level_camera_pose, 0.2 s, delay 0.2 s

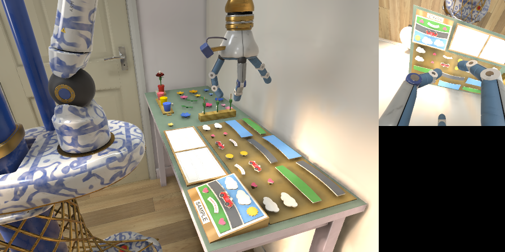R 111 183 545, 2 100 0, -4 0 100, 92, tips 0 -8 147, 36 21 147, -96 56 128. Base. Camera 470, -1 44 90, 100 3 0
R528546386502600500496500600092t500500500i500500500m500500500 B500500500

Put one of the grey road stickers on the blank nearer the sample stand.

R533555392505600498527500596092i500500501m499501498
